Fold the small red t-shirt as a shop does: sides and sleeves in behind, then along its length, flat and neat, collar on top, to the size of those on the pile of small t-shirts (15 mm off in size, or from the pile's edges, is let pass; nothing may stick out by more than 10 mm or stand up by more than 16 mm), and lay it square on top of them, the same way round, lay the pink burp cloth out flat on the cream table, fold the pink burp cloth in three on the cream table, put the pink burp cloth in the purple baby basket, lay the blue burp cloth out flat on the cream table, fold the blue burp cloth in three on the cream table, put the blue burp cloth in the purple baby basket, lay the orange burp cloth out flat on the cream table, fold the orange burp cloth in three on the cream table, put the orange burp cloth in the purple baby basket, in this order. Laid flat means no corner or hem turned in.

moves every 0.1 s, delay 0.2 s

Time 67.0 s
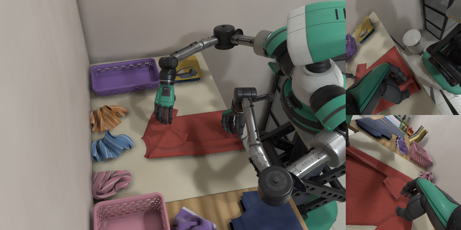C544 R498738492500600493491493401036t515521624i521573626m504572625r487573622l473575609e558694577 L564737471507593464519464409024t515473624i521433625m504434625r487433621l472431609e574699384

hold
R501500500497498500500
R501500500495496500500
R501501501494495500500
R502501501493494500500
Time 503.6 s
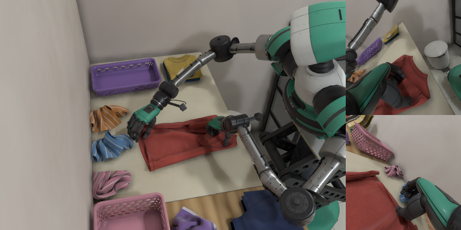C544 R471744469469588464443453433035t515522624i521572625m504572625r487572622l472575609e555702566 L550748476499600503537503407055t513490624i521422625m504420625r488426622l472424609e590709374

R498501502 L504502500500501500500l500501500
R498500502 L504502500i500501500m500501500r500501500
R497500502 L504502501t502499500
R497500502 L504502500501501500500
R497500501 L505502500i500501500l500501500
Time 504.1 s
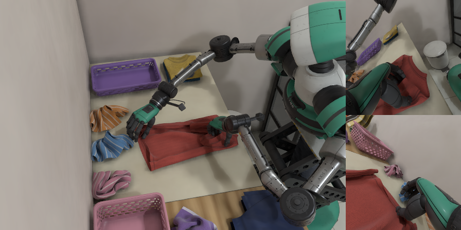C544 R469744470469588464443453433035t515522624i521572625m504572625r487572622l472575609e554702566 L551748476499600502536503407053t513489625i521422625m504420625r488426622l472425609e590709374

R498499501 L505502500t502499500m500501500r500501500
R498499502 L504502500i500501500
R497500502 L504502500i500501500m500501500l500501500
R497500502 L504502500501501500500t502499500m500501500r500501500
R497500502 L504502500i500501500l500501500
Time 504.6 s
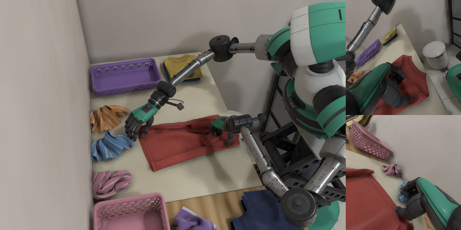C544 R468744471469588464443453433035t515522624i521572625m504572625r487572622l472575609e554701565 L553748476499600503535503406050t513487624i521424625m504421625r488428622l472426609e591709373

L504502500500501500500m500501500
R499499501 Li500501500m500501500r500501500l500501500
Lt502499500i500501500
Lm500501500l500501500
L501502500i500501500r500501500
